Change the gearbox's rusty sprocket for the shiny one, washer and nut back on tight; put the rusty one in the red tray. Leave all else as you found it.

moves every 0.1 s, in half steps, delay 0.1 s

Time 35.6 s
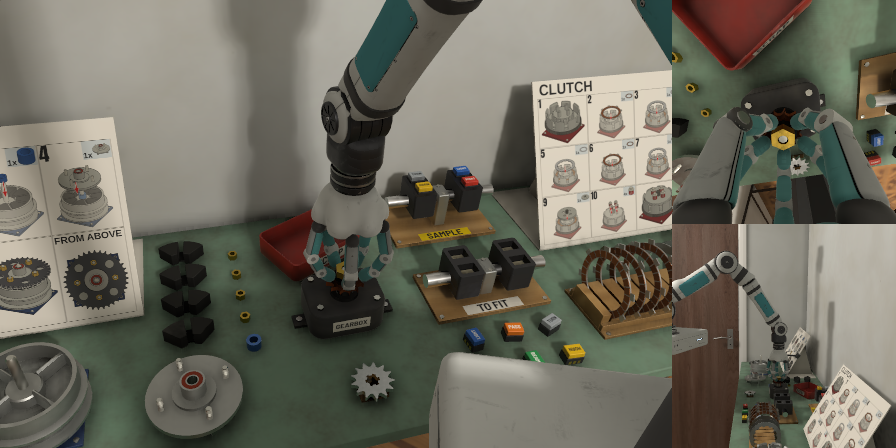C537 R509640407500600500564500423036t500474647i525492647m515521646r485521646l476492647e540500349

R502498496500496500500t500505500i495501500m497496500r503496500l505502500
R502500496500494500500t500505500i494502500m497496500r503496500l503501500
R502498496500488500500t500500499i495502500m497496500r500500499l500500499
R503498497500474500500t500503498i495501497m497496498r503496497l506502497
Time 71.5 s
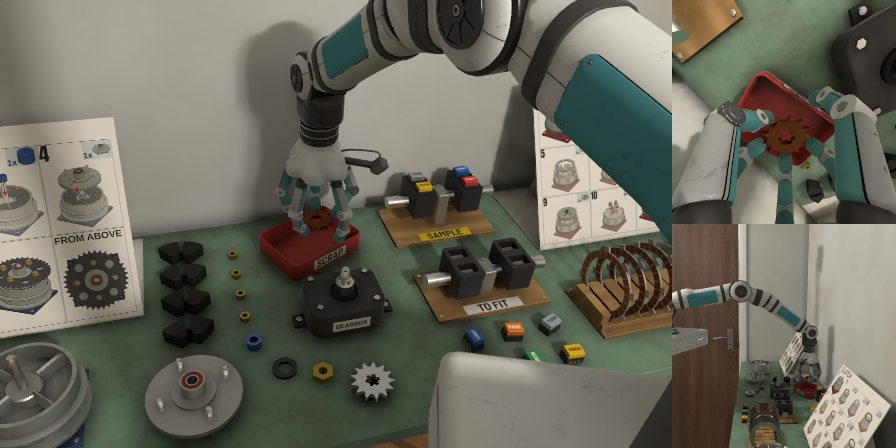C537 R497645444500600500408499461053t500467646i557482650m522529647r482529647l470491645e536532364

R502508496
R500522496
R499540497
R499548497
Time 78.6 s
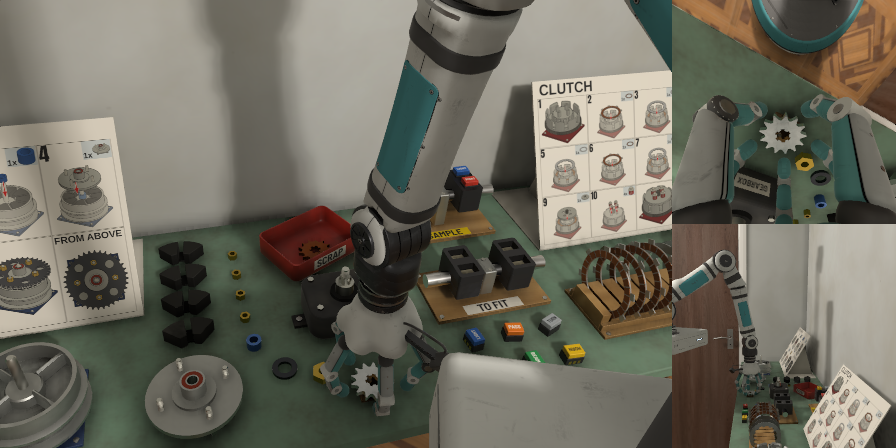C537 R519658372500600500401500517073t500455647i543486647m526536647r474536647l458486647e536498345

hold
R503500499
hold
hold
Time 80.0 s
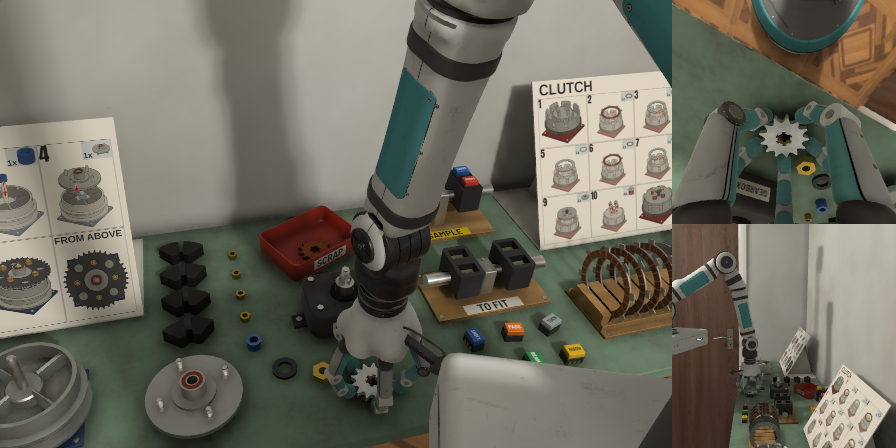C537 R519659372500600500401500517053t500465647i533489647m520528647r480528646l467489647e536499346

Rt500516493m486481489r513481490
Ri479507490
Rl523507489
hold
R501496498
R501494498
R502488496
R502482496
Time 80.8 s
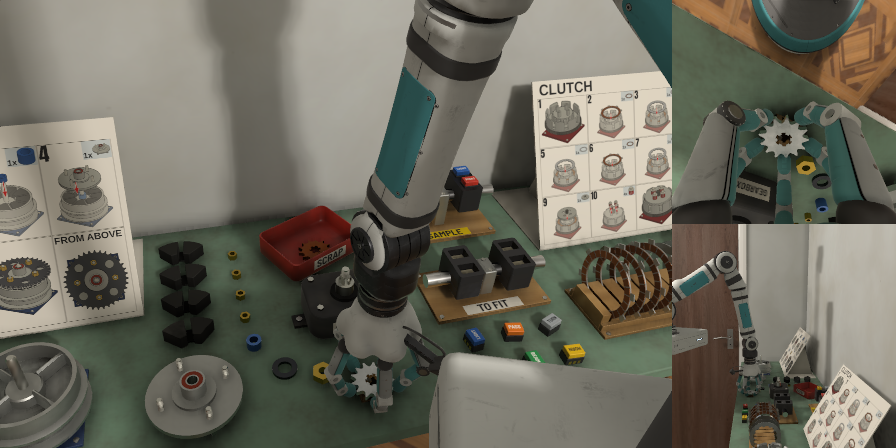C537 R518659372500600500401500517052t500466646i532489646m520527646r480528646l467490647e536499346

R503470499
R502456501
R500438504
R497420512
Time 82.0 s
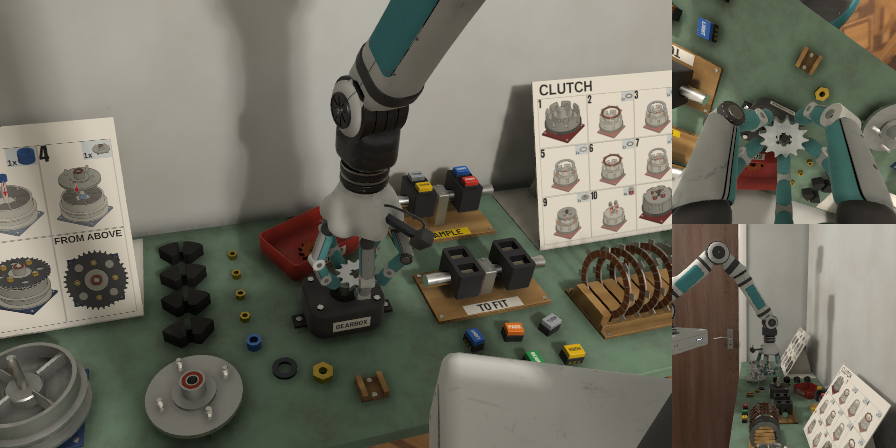C537 R511632398500600500401500517052t500466646i532490646m520527646r480528646l467489647e543491342

R492520534
R497516512
R500510500
R502504496
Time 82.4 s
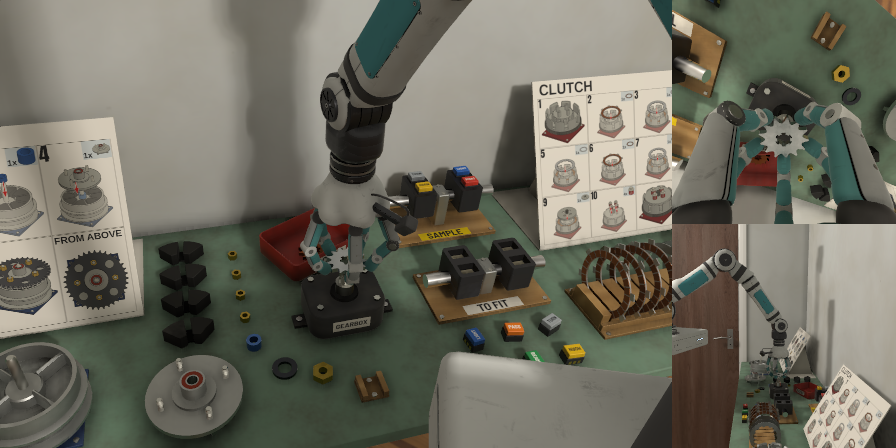C537 R509637407500600500401500516052t500466646i532490646m520527646r480528646l467489647e541497347

hold
R503498499i479505491
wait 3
R502500496
R502504496
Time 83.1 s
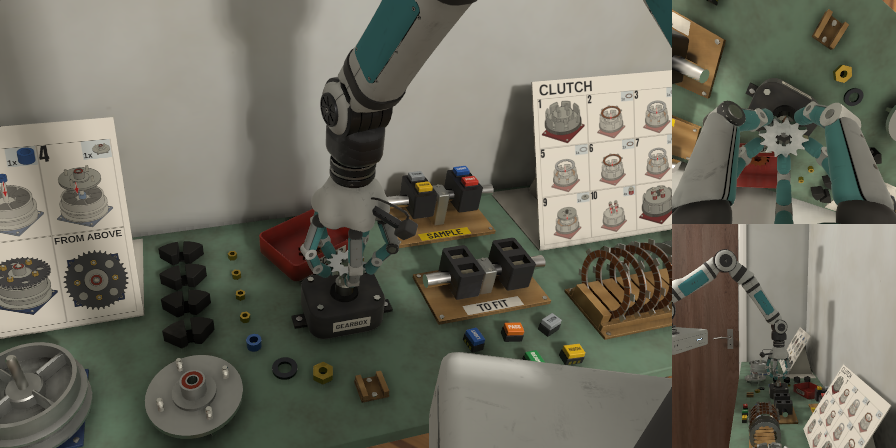C537 R509638407500600500401500516052t500466646i532489646m520527646r480527646l467489647e541498348

R501506498
R501506498500498500500
R501508498
R501508498
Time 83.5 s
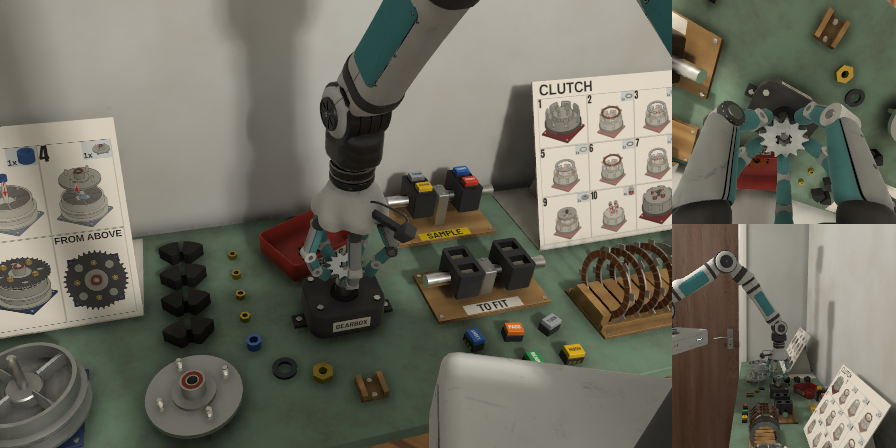C537 R509639407500600500401500515052t500466646i532489646m520527646r480527646l467489647e541499348

R501508498
R501506498
R503506499
R503506497
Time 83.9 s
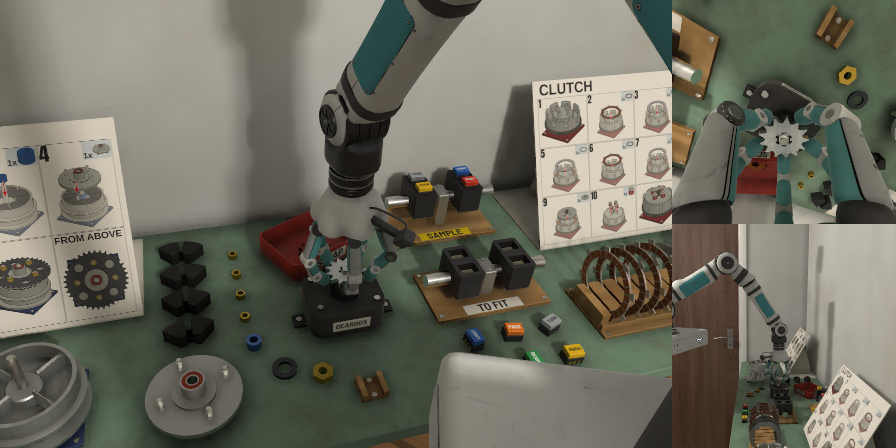C537 R508642407500600500401500515052t500466646i532489646m520527646r480527646l467489647e540501349

R502508496
R502508496
R501508498
R503506499
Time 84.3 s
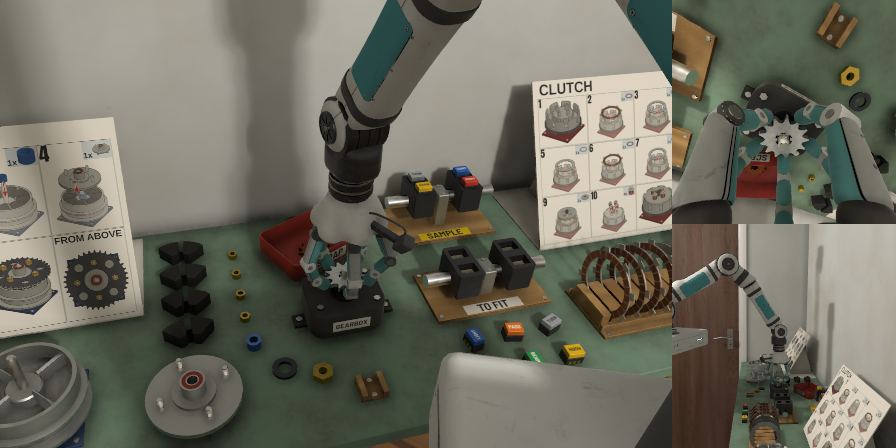C537 R509644407500600500401500515052t500466646i532489646m520527646r480527646l467489647e540502350

R503504499
hold
hold
Rt500512495i485504494m489486493r510486493l518505492
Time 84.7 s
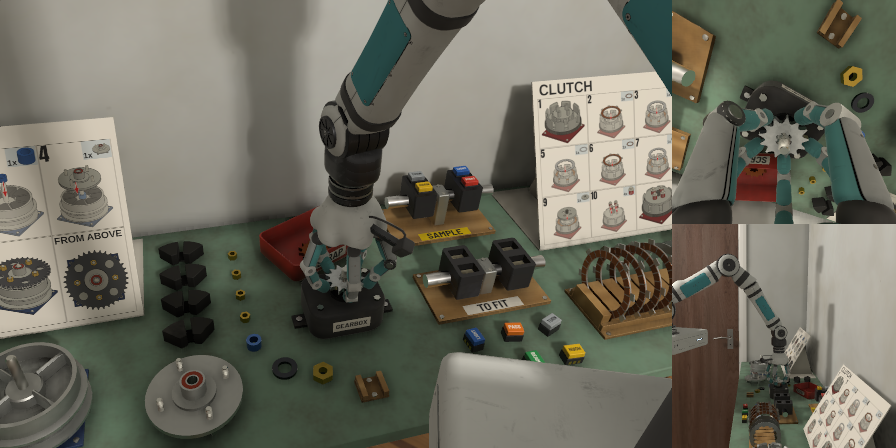C537 R509645407500600500401500515052t500466646i532489646m520527646r480527646l467489647e539503351

R501500498499502502500t500504498i495501498m496495498r503495498l507502498
Rt500499500i501500500m500501500r499500500l500500501
R503498497500500500500r500501500l499500500
Rm500501500r500501500
Rt500499500i500499500r500501500l500500499
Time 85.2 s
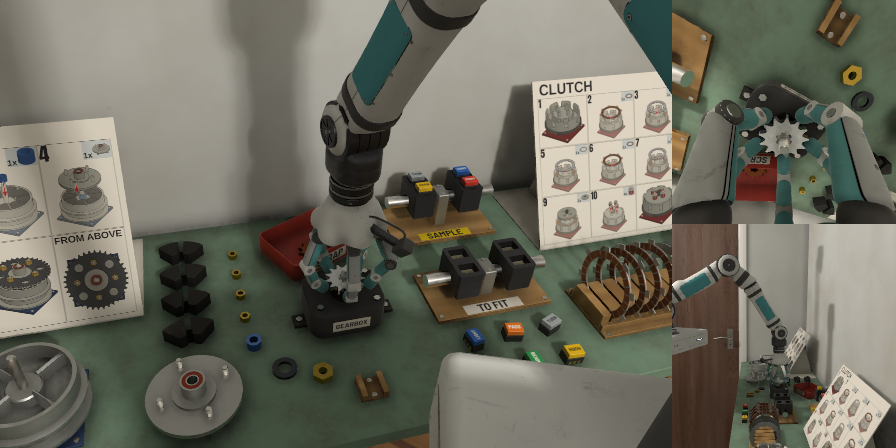C537 R509645407500600500401500516056t500464646i534489646m521529647r479529646l465489647e539503351

Rt500497500i502499500m502502500r498502500l498499500
Rt500493500i507497500m505506500r496505500l493498500
R501494498t500491500i510497500m507509499r494507500l490497499
R501486498i508498500m505507500l493498500
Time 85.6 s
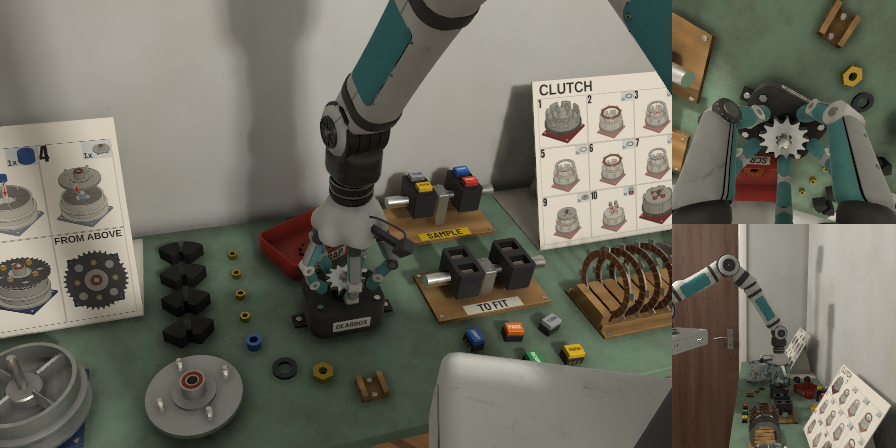C537 R509645407500600500401500516064t500459646i538487647m523532647r477532646l462487647e539503351

R501474498t500497500m503503500r497504500
R502466496
R502468496
R501474498
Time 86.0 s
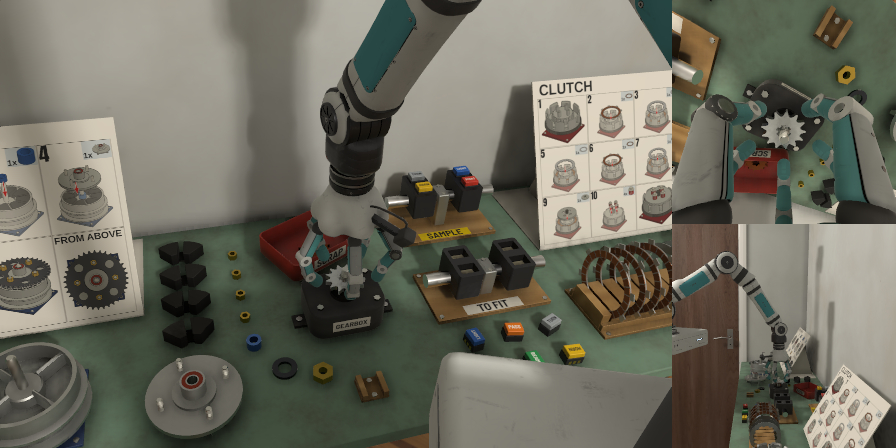C537 R509640407500600500401500516076t500454646i544486647m527537647r473537647l456486647e540500349

R503476499
R503476499
R503482497
R502492496
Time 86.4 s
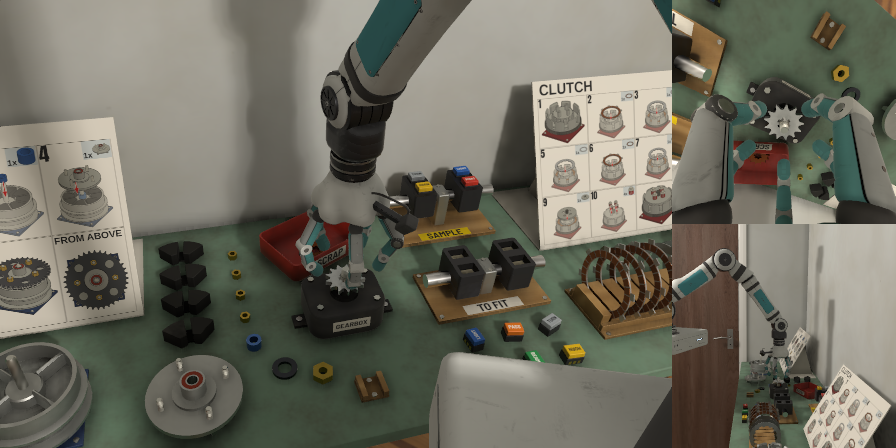C537 R509635407500600500401500516076t500454646i544486647m528537647r473537647l456486647e541497347

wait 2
Rt500499500
Rt500493502i509497502m503505502r497505502l490497502
Rt500479504i529490502m512517504r488516504l472491502
Rt500468503i551483494m520528502r481526502l453484496
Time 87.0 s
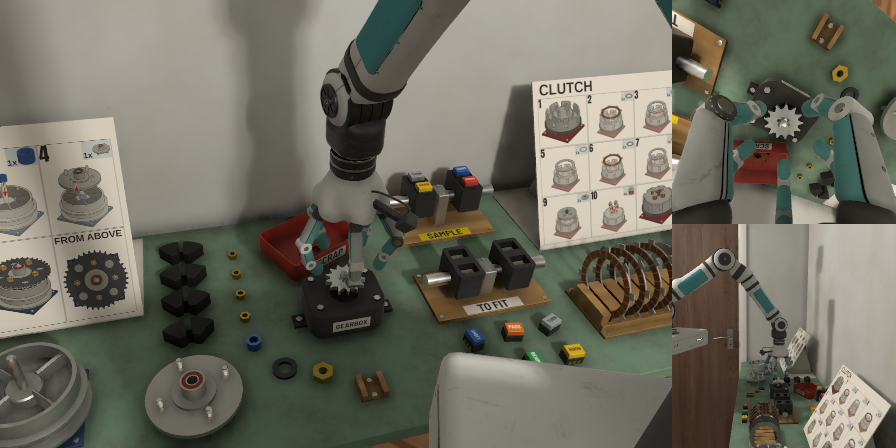C537 R509635407500600500401500516078t500453647i545485647m528538647r472538647l455485647e542497347

Rt500465498i557482483m521530498r479528498l448483486
Rt500475496i538488485m515521496r484522496l458486481
Ri522493486
Ri510497492l487496490
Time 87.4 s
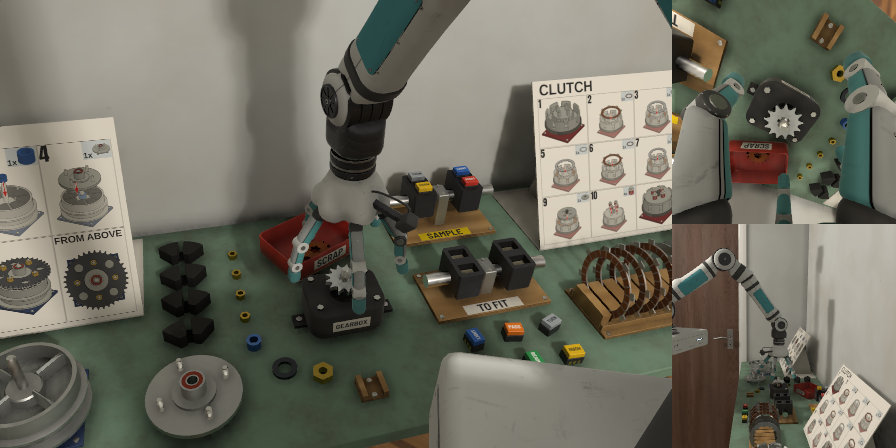C537 R509635407500600500401500516153t500415648i603467637m550568648r451567648l401468639e542497347

Ri505498495
hold
R502496496500498500500t500507500m499499500r502498500
R495496491500492500500t500510500m497496500r504496500
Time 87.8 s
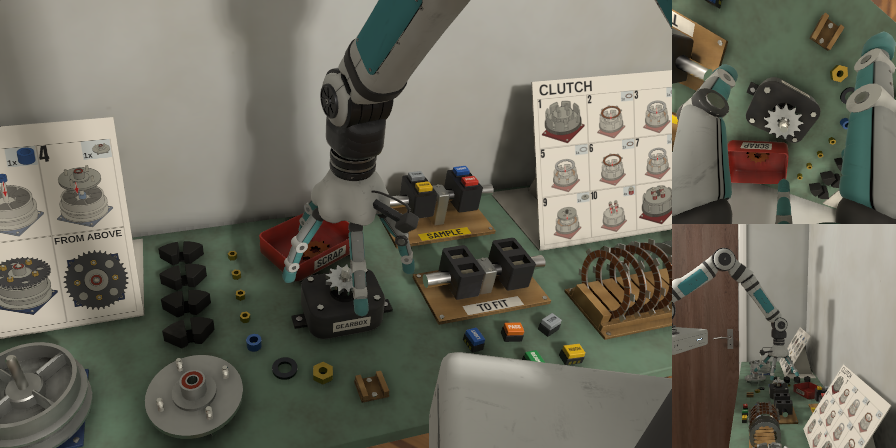C537 R509635407500600500401500516158t500410646i611464631m553572647r447573647l388464630e542497347

R490496483500486500500t500512500m495493500r505493500
R483498473500480500500t500510500m494492500r506492500
R477496464502476501500t500507500m494492500r506491500
R469496456502474501500t500505500m494492500r506491500
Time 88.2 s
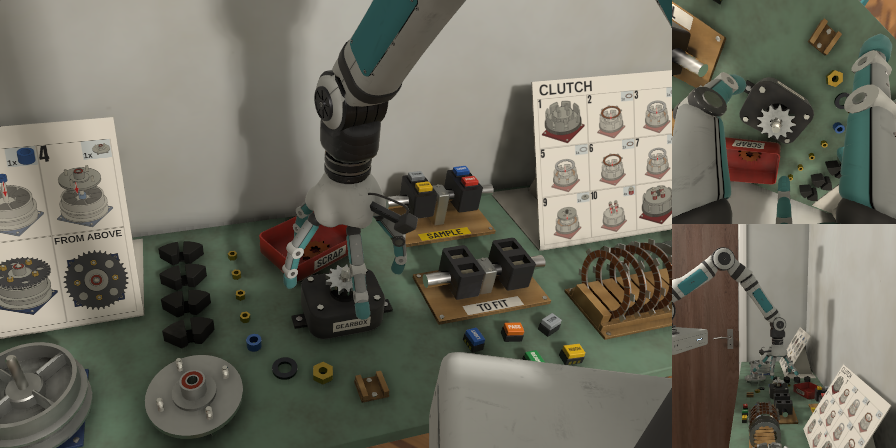C537 R506635404500600500400500506143t500423647i610464632m547565647r452566647l388464630e540496345

R464498447500472500500t500504500m494492500r506491500
R461500444500470500500t500504500m494492500r507491500
R460502443500470500500t500506500m494492500r507491500
R461510444499470502500t500507500m494492500r507491500
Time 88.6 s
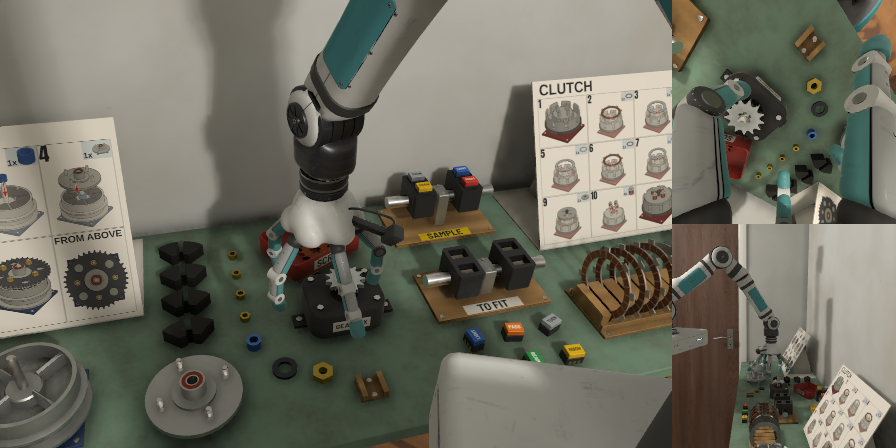C537 R499635394500600501401500485122t500429647i610464632m541556647r460555647l388464630e536493340

R464522447499470502500t500507500m494491500r507491500
R470536454500470500500t500507500m494491500r507491500
R477548464500472500500t500508500m493491500r507490500
R484552476500474500500t500508500m493491500r507490499
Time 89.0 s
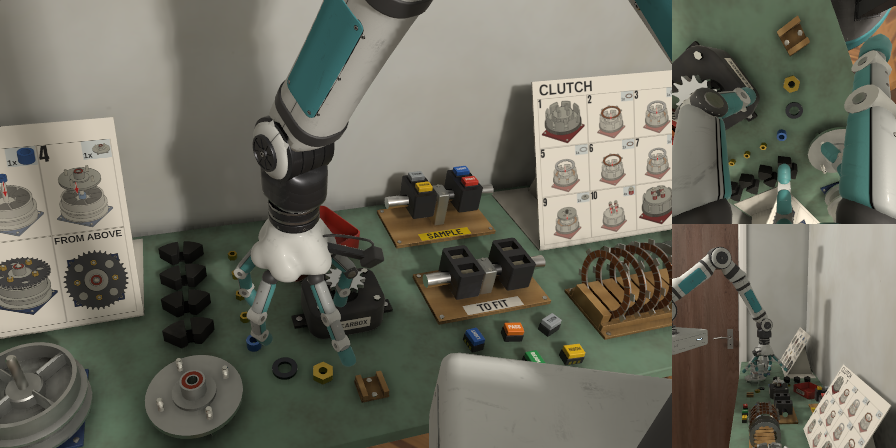C537 R490640383500600500407500463100t500437647i610464632m534546647r468544647l388464630e530495337

R491550485499476502500t500508500m493490497r507490494
R499542493499480502500t500509500m493490493r507490490
R502532496500484500500t500510500m493490490r506491488
R501522498500490500500t500511497m494491488r503496494
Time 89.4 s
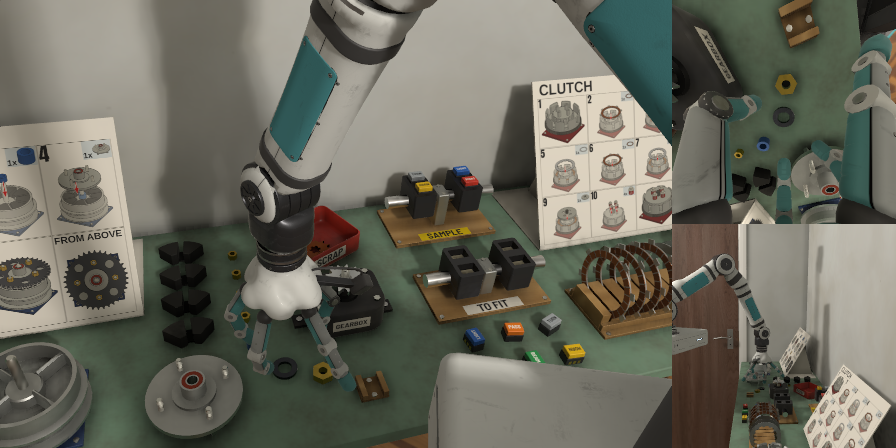C537 R488651380500600500415500447074t500447647i610464632m525534644r477532642l388464630e525501340

R501514498t500511493m497497494r503496495
R503508497t500511489m498497495
R503504499t500511488
Rt500507496m498497497r501499498
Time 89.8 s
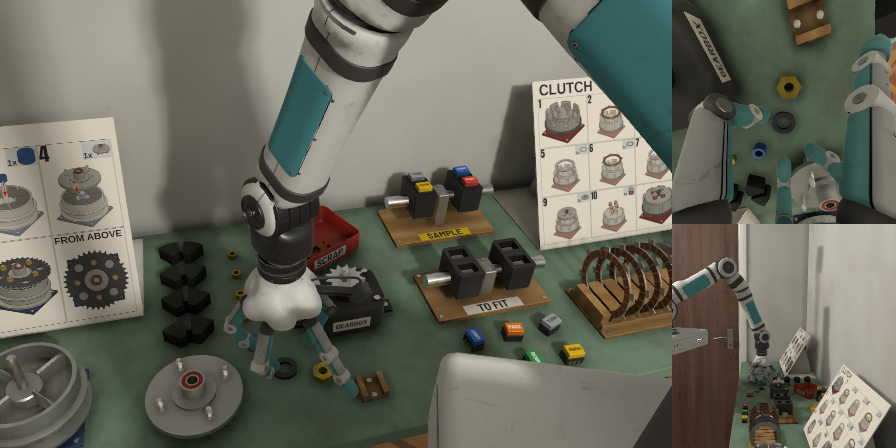C537 R488655379500600500417500444053t500462640i610464632m519527634r481526634l388464630e524504341

R501498498t500503501i501500499m496495497r503496497l503501503
Rt500498501i503499497m499500500r500500499l499500499
Rt500501497r500500501l499500499
Rt500503497i503499497m499499500r501498500l501500500
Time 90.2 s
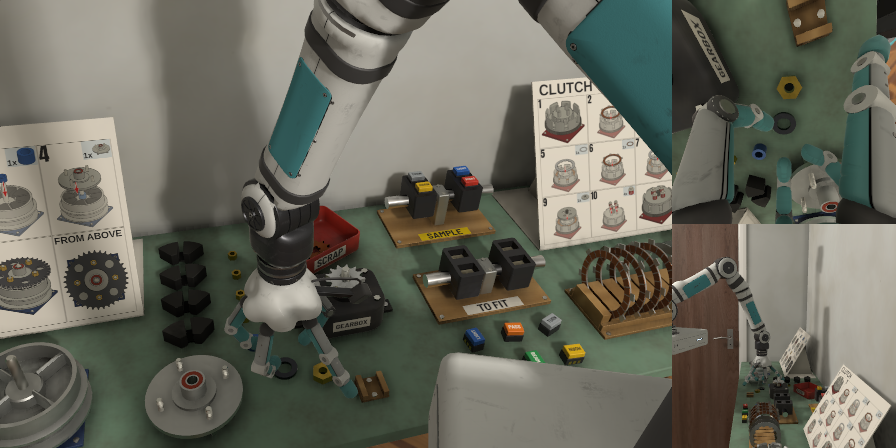C537 R488655380500600500417500444044t500468637i609465633m517523631r483523631l389464631e524505341

Rt500501498i504499497m501501501r499501501l499500499
R503500499t500500499
R503512497
R502526496
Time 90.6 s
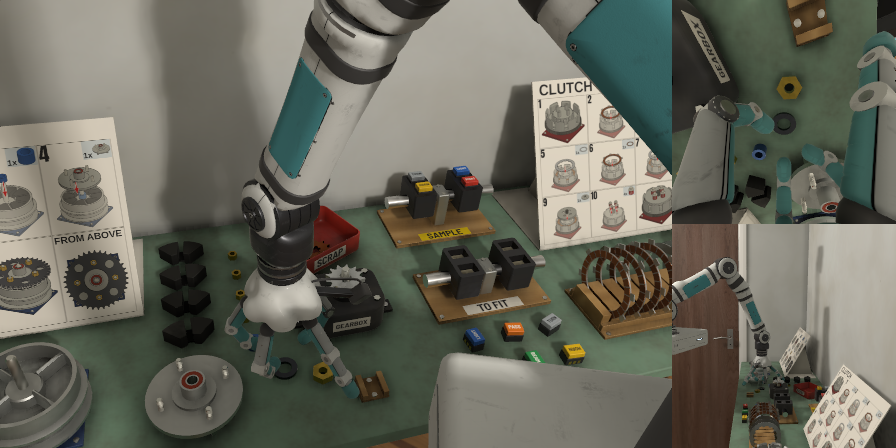C537 R488655380500600500417500444045t500469633i612464630m517525632r482524632l388464629e524505341

R502538496
R501538498
R503528497
R503516497
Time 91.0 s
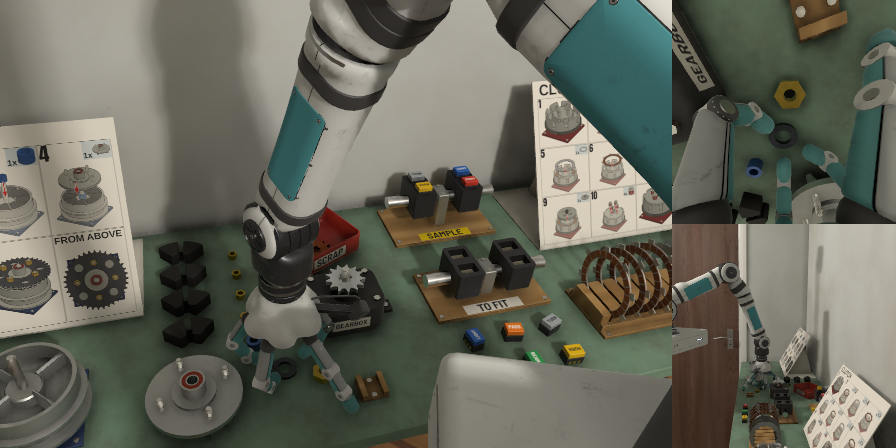C537 R488663379500600500417500444046t500469633i613464629m518525633r482525632l387464629e521510344

R501508498
R501504498
R501500498
hold
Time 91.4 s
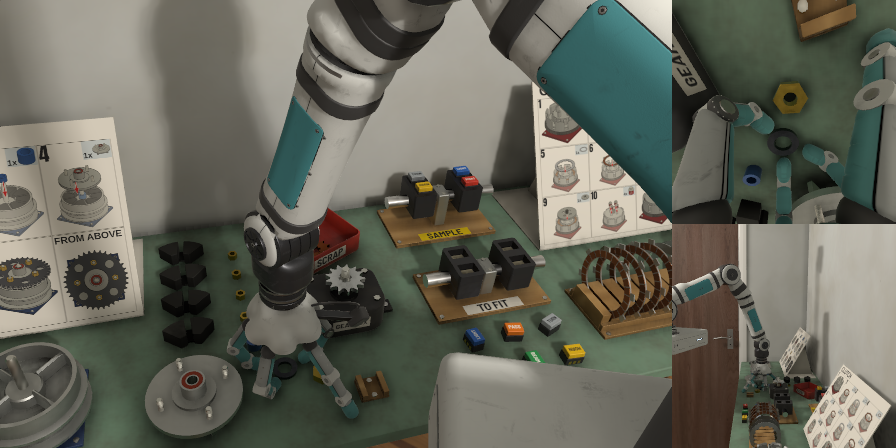C537 R488665379500600500417500444046t500469632i613464629m518525633r482525632l387464629e521512344

hold
Rt500501500m499498500r501499500
Rt500504500m497495500r503496500
Rt500508500m495493500r505493500
Rt500510500m494491500r507491500
Rt500510500m494491500r507491500
Rt500500499m500500499r500500499
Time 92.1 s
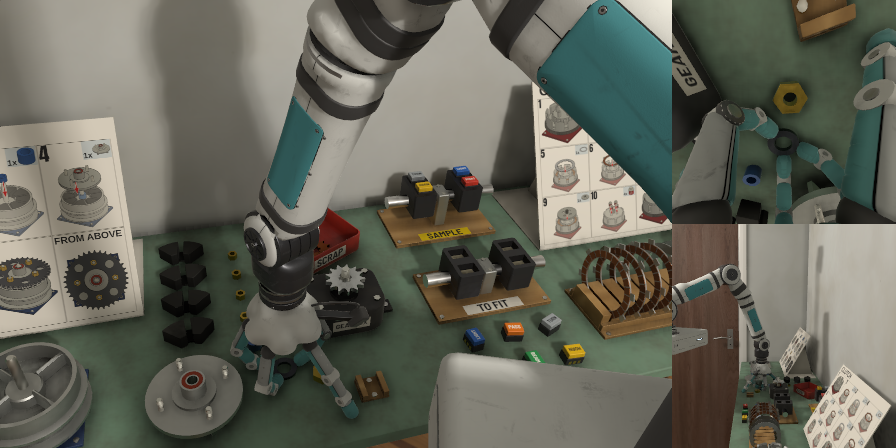C537 R488665379500600500417500444031t500476633i613464629m513518633r486519633l387464629e521512344

Rt500501497i499500501m499499497r501499497l501500502
Rt500503496i495502505m498498496r501498496l504501503
Ri494502505l506502505
Ri494502505
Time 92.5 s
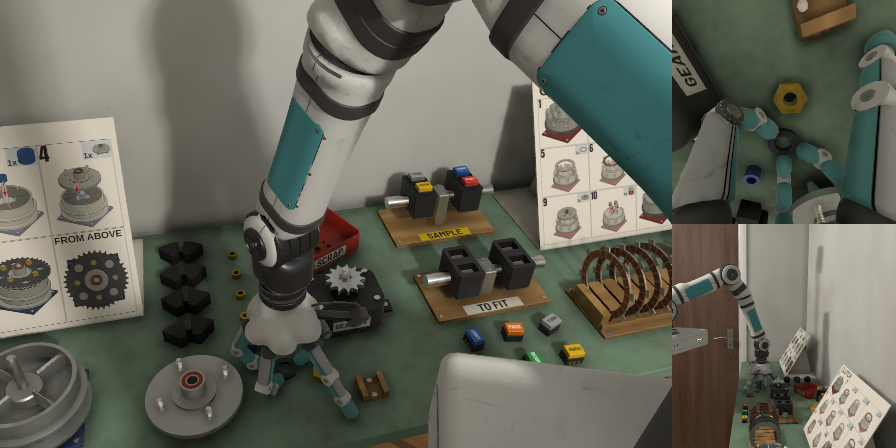C537 R488665379500600500417500444031t500476632i611464631m513518632r486519632l390464631e521512344

Rt500503499r502498499l502500502
Ri495502504l501500501
Ri494502504
hold
R501496498
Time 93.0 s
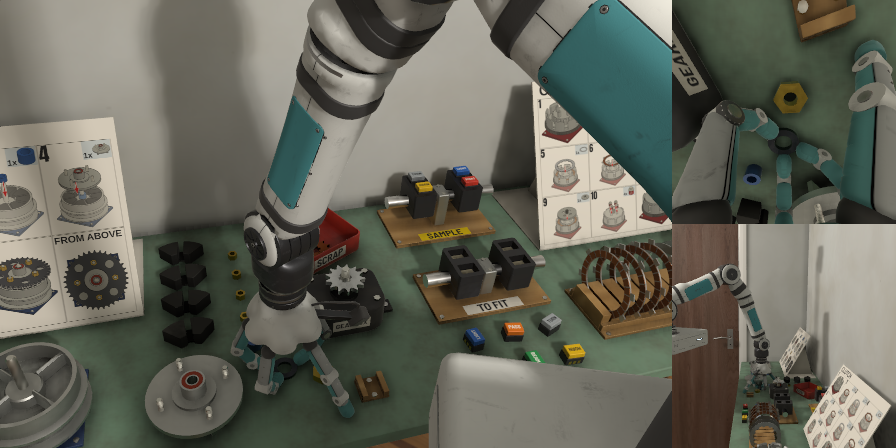C537 R488665379500600500417500444030t500476632i606466635m513518632r487519632l393465635e521512344

R501492498i495501504r501498499
R501484498
R503474499502502501500t500504498i495502504m498497499r502497499l502501502
R503456499502512501500i495502503m498496498r502497498l503501502
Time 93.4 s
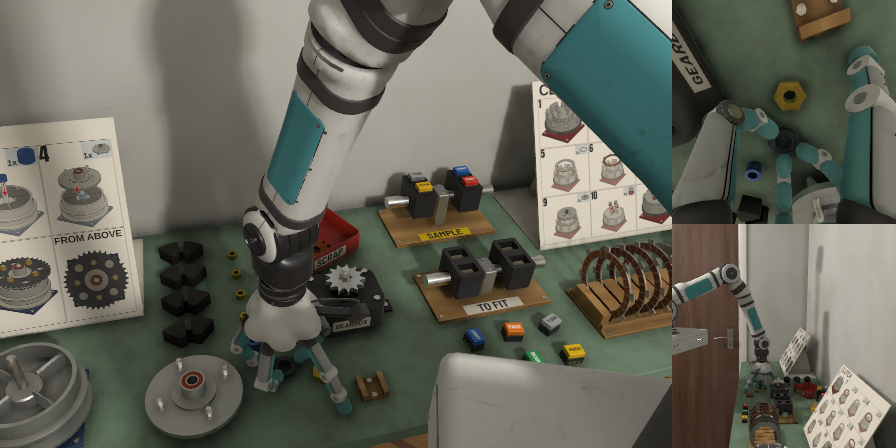C537 R488663379500600500417500444030t500476632i601467639m513518632r486518632l394466635e521511344

R504440500500522500500t500505497r503496498l504501503
R507418505500530500500i496501502l504501503
R512404512500534500500t500506497i495502503l505502503
R522402525500538500500i494502503m497495497l503501502
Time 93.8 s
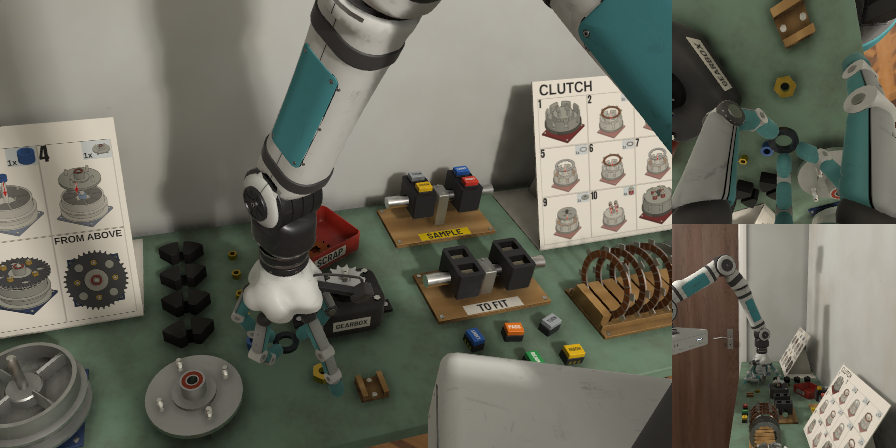C537 R489649380500600501409500459030t500477632i596469641m513518632r487518633l398467639e525502340

R535412539498540499500
R547436558498542499500i496501502l504501502
R555462573500542500500
R561488579500540500500
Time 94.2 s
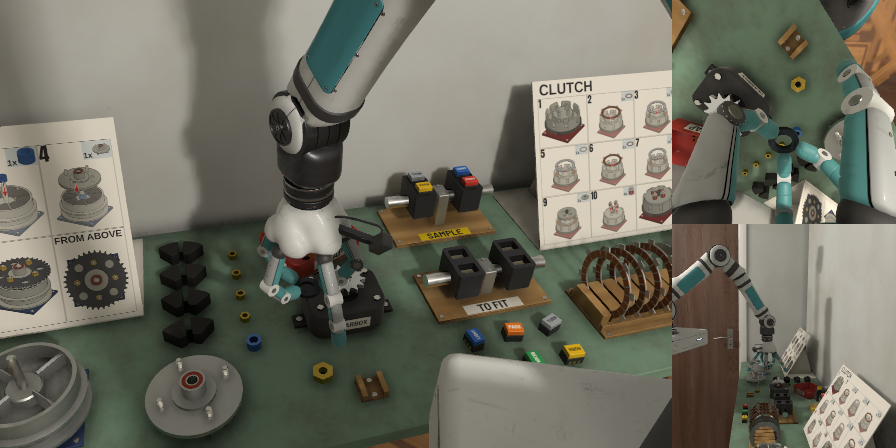C537 R497633391500600500401500489030t500477633i591471644m513518632r487519633l403468641e535492337

R560504577500536500500l504501502
R547520558500530500500i499500500l504501502
R531526538500524500500
R515524515l503501502
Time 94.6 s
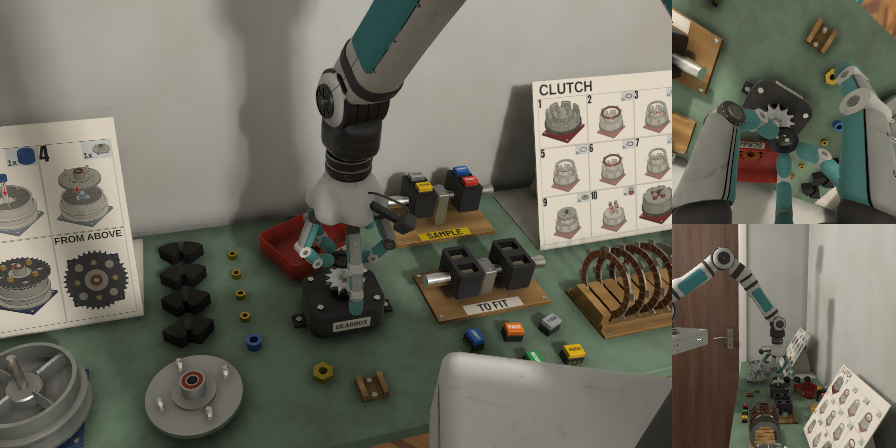C537 R508635405499600499401499514030t500477633i589471645m513518632r487519633l407470644e541495345

R505514502503504499500
R501506498
R502502496
Rt500506496m497496498l499500499
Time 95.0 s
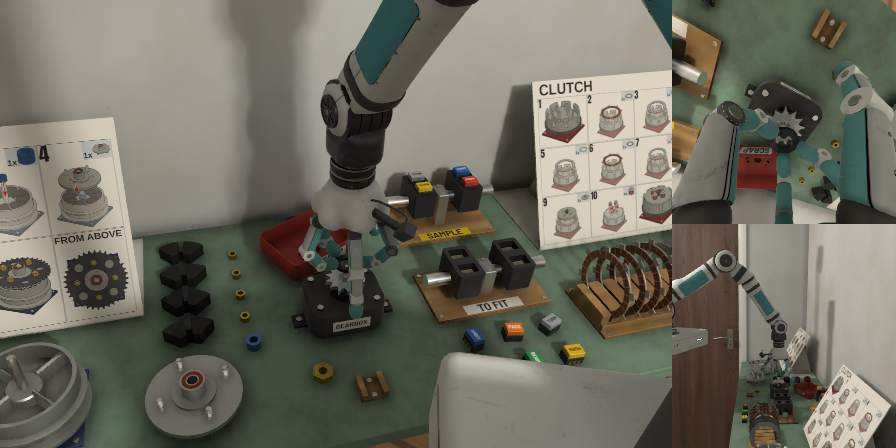C537 R509638407500600500402500518030t500477633i589471645m513518632r487519633l409470645e541498348

hold
hold
R501500498r503495497l501500500
R500504500
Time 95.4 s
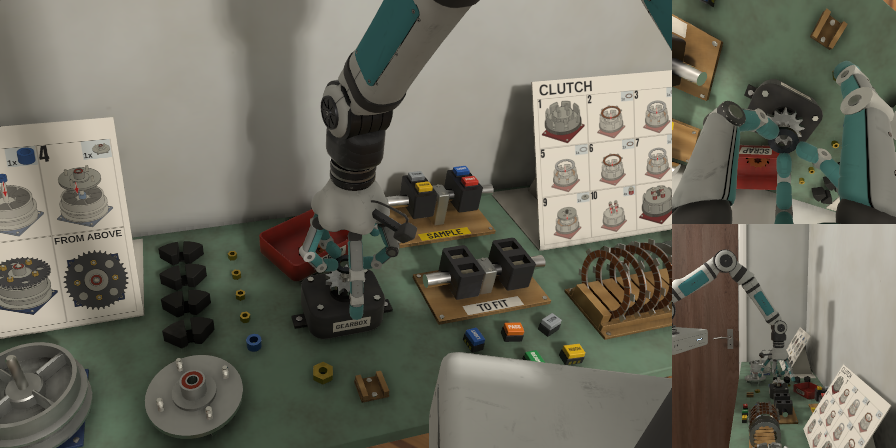C537 R509638407500600500402500517030t500477633i589471645m513518633r487519633l409470644e541498348

R499506502
R500508500
R503508499
R503508499
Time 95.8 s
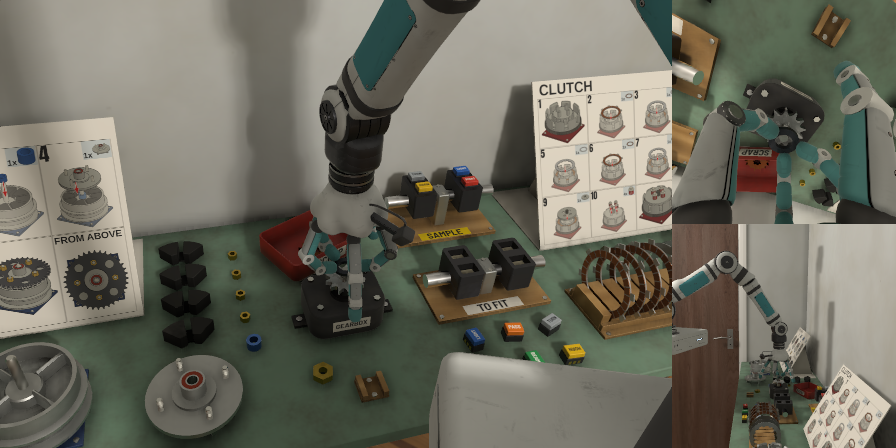C537 R508640407500600500402500517030t500477633i589471645m513518633r487519633l410471645e540500349

R501508498
R501510498
R502510496
R503510497
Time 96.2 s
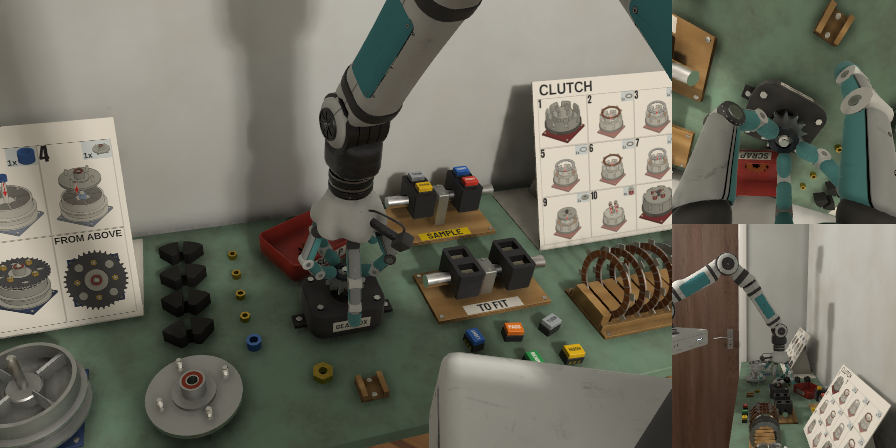C537 R508643407500600500402500517030t500477633i589471645m513518633r487519633l410471645e540501350

R502508496
R501508498
R501508498
R501498498
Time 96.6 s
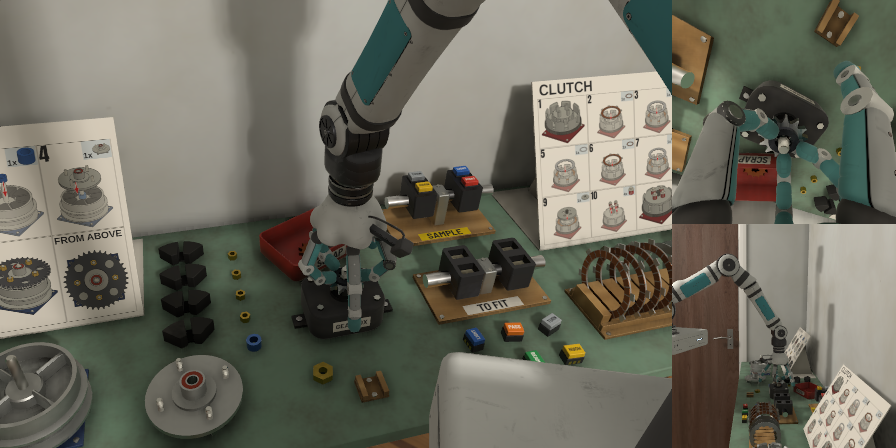C537 R508645407500600500402500517030t500477633i589471645m513518633r487518633l410471645e539503351

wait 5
R503498499t500505496m497496497r503496497l501500500
Rt500503499m498498499r501498499
Rt500499500m500500501r500500501l499500500
Rm500501500r500501500l499500500
